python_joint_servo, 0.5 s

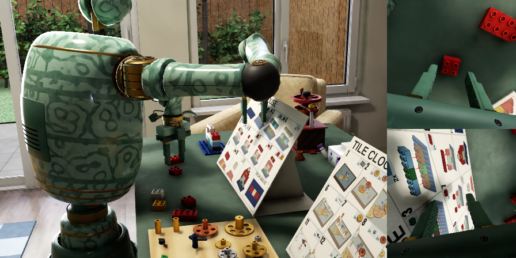R joints 101 70 -81 121 -127 122 -51, 423 -320 210, -2 0 -100, -87 49 1, 49. L joints 79 -3 -94 109 107 -116 62, 295 -79 55, 0 1 -100, 100 2 0, 48. Torso joints 254. Base. Camera -540 -1223 560, 60 75 -27, 77 -63 -4
right.servo_j([1.768, 1.215, -1.410, 2.108, -2.211, 2.129, -0.888])
right.gripper.move(0.049)
left.servo_j([1.383, -0.052, -1.649, 1.902, 1.866, -2.027, 1.078])
left.gripper.move(0.048)
torso.move(0.254)
base.move(0.000, 0.000, 0.000)

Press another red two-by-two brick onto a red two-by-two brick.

left.servo_j([1.320, -0.051, -1.679, 1.865, 1.781, -1.998, 1.034])
